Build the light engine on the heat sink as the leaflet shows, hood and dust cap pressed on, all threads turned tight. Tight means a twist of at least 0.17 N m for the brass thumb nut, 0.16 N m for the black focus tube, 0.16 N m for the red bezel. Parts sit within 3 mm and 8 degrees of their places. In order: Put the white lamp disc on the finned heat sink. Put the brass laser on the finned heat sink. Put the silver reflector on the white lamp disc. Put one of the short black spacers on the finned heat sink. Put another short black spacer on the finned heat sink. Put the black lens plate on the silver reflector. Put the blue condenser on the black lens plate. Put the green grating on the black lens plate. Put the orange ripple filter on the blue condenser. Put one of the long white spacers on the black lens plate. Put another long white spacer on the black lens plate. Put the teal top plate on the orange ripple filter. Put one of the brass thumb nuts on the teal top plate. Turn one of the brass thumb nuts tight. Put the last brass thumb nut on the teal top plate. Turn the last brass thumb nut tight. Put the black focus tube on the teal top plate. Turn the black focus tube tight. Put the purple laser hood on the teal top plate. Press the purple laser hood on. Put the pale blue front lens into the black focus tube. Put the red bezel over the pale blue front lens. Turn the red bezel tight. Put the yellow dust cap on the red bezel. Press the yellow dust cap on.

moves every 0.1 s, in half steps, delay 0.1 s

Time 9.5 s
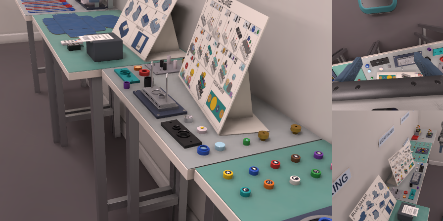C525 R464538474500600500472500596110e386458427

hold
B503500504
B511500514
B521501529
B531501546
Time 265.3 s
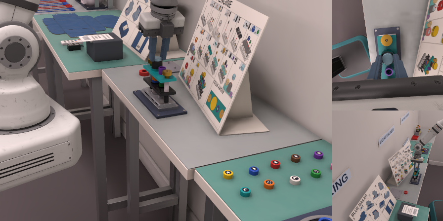C525 R499587521490597521591501540023e451464470

hold
hold
hold
R500500500500500500510
R500500500500500500509
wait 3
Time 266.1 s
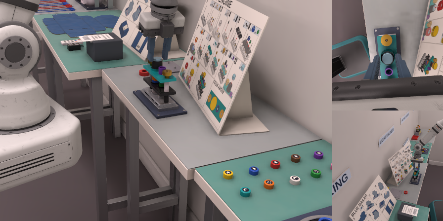C525 R499587521490597521591501540032e451464470

hold
R501486504500496500500
R498474511500492500500
R489478527499478498500
R484490544496464498500
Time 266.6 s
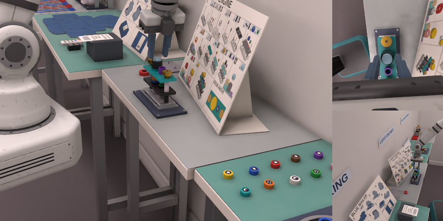C525 R499584523489597520589501545032e449464470

R479504565495446496500
R475514582494432494515
R475528589494426492500
R478538589496422491500
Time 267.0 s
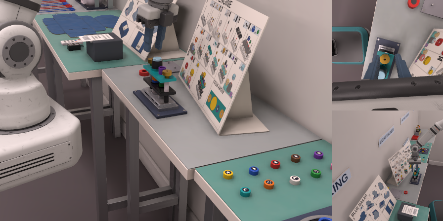C525 R494586538486598510562501578034e453468483

R482544587496420491500
R483548586498420489500
R485550585501420490500
R487552584502420489500
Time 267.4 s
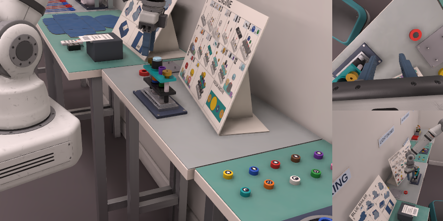C525 R490596557490600500507500600047e456478500

R488552578504426488500
R489552570505436489500
R493548551504454495500
R497542531502472496500
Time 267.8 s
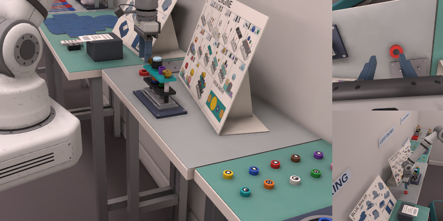C525 R488607573498600499456500590047e456488513

R500528514503486498500
R499514503502496499500
hold
hold
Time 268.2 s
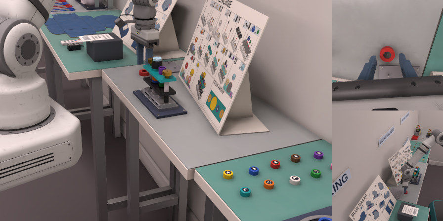C525 R488613576500600500448500585047e456490516

hold
hold
R500514500
R500528500
R500530500
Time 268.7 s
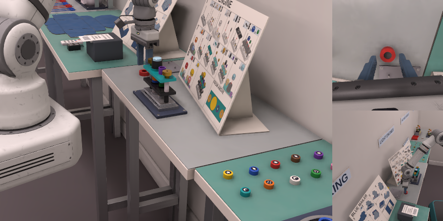C525 R488615576500600500448500585047e457492517

R500524500
hold
R500504500
R500500500500500500484
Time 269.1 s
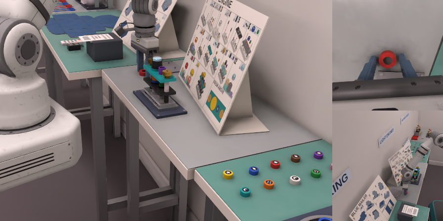C525 R488619576500600500448500585047e457493518

hold
hold
hold
hold
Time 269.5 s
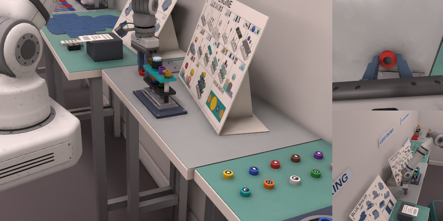C525 R488619576500600500448500585035e458493518

hold
R499500498500500500494
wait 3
R501482497500496500500
R502464489500488500500
R506448469500472500500
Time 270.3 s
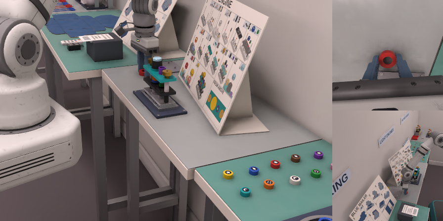C525 R488617576500600500446500584035e457491516

R511442452500454500500
R517438436500436500500
R518438423500424500500
R519438417500420500500
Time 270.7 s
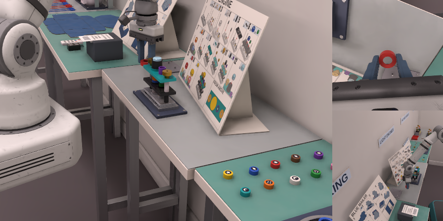C525 R491604564500600500418499557035e455480503

R519438417497418499500
R519438417497418499500
R518442416499418498500
R518448413499418498500
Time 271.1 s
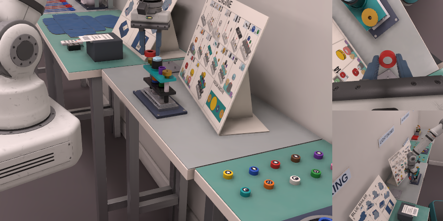C525 R495590546499600500400499500035e451470487

R517456411497418499500
R516468417498426501500
R514482428498436501500
R510500447500452500500
